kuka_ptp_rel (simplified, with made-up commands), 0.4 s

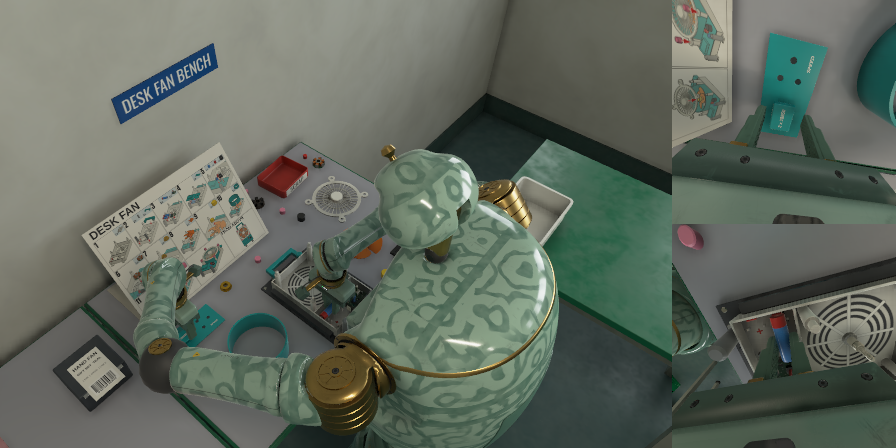R joints 55 23 -81 114 92 -120 37, 336 -50 41, 0 1 -100, 100 -1 0, 17. L joints 85 30 -102 67 110 -83 -28, 570 232 50, 0 1 -100, -100 1 0, 50. Torso joints 329. Base. Camera -158 519 1231, 42 -50 -76, -77 -64 0

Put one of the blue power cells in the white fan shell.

R: PTP_REL {A1 -0.95, A2 0.09, A3 -0.04, A4 -0.59, A5 -1.49, A6 0.84, A7 -1.09}
R: GRIP(8.8)
L: PTP_REL {A1 0.03, A2 0.00, A3 -0.01, A4 0.04, A5 0.00, A6 -0.02, A7 0.05}
